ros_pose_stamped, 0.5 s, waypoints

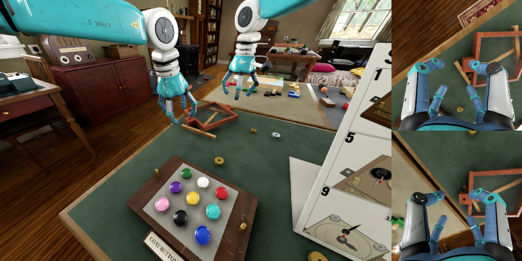R 606 -254 92, 4 -3 -100, 46 89 -1, 62, tips 0 -38 123, 38 0 123, 0 38 123, -38 0 123. L 534 -29 65, 10 -16 -98, 90 -42 16, 61, tips 0 37 123, 37 0 123, 0 -37 123, -37 0 123. Base. Head -10 37. Camera 163 -16 273, 79 -14 -60, -17 -98 0
right_pose: {position: {x: 0.6064, y: -0.2538, z: 0.0916}, orientation: {x: 0.238, y: 0.971, z: -0.011, w: 0.025}}
right_gripper: {position: 0.0618}
right_thumb: {thumb_x: 0.0000, thumb_y: -0.0376, thumb_z: 0.1229}
right_index: {index_x: 0.0377, index_y: 0.0000, index_z: 0.1231}
right_middle: {middle_x: 0.0000, middle_y: 0.0376, middle_z: 0.1231}
right_ring: {ring_x: -0.0376, ring_y: 0.0000, ring_z: 0.1230}
left_pose: {position: {x: 0.5342, y: -0.0293, z: 0.0651}, orientation: {x: 0.842, y: 0.532, z: -0.001, w: 0.094}}
left_gripper: {position: 0.0614}
left_thumb: {thumb_x: 0.0000, thumb_y: 0.0373, thumb_z: 0.1228}
left_index: {index_x: 0.0374, index_y: 0.0000, index_z: 0.1231}
left_middle: {middle_x: 0.0000, middle_y: -0.0374, middle_z: 0.1231}
left_ring: {ring_x: -0.0374, ring_y: 0.0000, ring_z: 0.1231}
base: {forward: 0.0000, left: 0.0000, turn_left: 0.000}
head: {pan: -0.175, tilt: 0.646}

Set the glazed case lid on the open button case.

right_pose: {position: {x: 0.6196, y: -0.2625, z: 0.0855}, orientation: {x: 0.207, y: 0.978, z: -0.013, w: 0.033}}
right_gripper: {position: 0.0619}
right_thumb: {thumb_x: 0.0000, thumb_y: -0.0377, thumb_z: 0.1229}
right_index: {index_x: 0.0378, index_y: 0.0000, index_z: 0.1230}
right_middle: {middle_x: 0.0000, middle_y: 0.0377, middle_z: 0.1231}
right_ring: {ring_x: -0.0377, ring_y: 0.0000, ring_z: 0.1230}
left_pose: {position: {x: 0.5409, y: -0.0409, z: 0.0602}, orientation: {x: 0.833, y: 0.542, z: 0.004, w: 0.106}}
left_gripper: {position: 0.0621}
left_thumb: {thumb_x: 0.0000, thumb_y: 0.0372, thumb_z: 0.1226}
left_index: {index_x: 0.0378, index_y: 0.0000, index_z: 0.1231}
left_middle: {middle_x: 0.0000, middle_y: -0.0380, middle_z: 0.1231}
left_ring: {ring_x: -0.0378, ring_y: 0.0000, ring_z: 0.1231}
